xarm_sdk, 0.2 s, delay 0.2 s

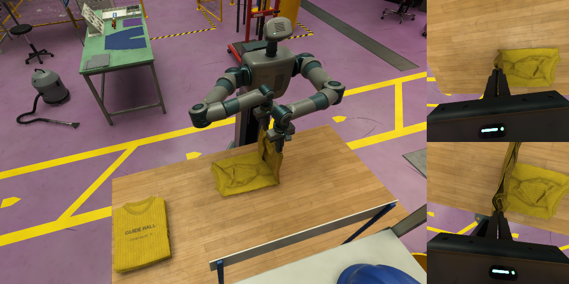R 393 -158 295, -1 14 -99, 5 -99 -14, 4. L 570 -167 306, 0 14 -99, 4 -99 -14, 4. Base. Camera 1206 -676 1248, -64 16 -75, 29 96 -4
right.set_servo_cartesian([393.2, -158.2, 295.0, -172.2, 0.1, 2.6])
right.set_gripper_position(27)
left.set_servo_cartesian([569.7, -167.2, 306.1, -172.0, -0.2, 2.3])
left.set_gripper_position(28)
base.move(0.0, 0.0, 0.0)

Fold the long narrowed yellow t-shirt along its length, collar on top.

right.set_servo_cartesian([393.1, -151.8, 294.9, -172.1, 0.1, 2.7])
right.set_gripper_position(32)
left.set_servo_cartesian([570.5, -160.5, 306.0, -171.9, -0.2, 2.3])
left.set_gripper_position(34)
base.move(0.0, -5.8, 0.0)
